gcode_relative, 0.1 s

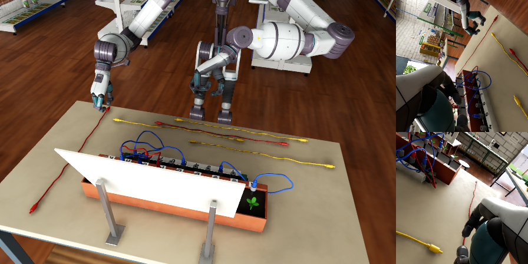R 655 -417 74, 1 1 -100, 100 -6 1, 9, tips 24 37 133, 26 79 135, 9 54 93. L 695 52 244, 57 14 -81, -29 96 -4, 12, tips 24 -36 134, 26 -81 135, 9 -54 93. Base. Camera 1590 176 861, -74 -13 -66, -20 98 4

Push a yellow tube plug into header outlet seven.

T1 G91 G1 X0.3 Y-0.8 Z-8.4 A0.0 B0.0 C0.0 S9.2
T2 G91 G1 X-1.6 Y0.7 Z1.6 A1.2 B-0.8 C-0.5 S12.1
